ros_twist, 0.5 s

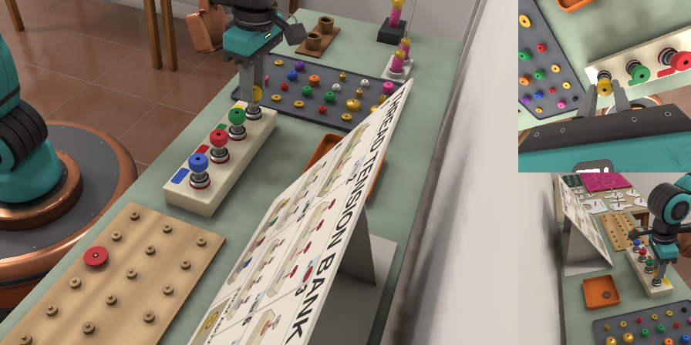R 595 271 88, 0 0 -100, 23 -97 0, 28. Camera 1079 -226 536, -50 54 -68, 72 70 2

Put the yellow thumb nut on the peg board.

twist: {linear: {x: 0.014, y: -0.038, z: 0.042}, angular: {x: 0.00, y: 0.00, z: -0.07}}
gripper: {position: 0.021}
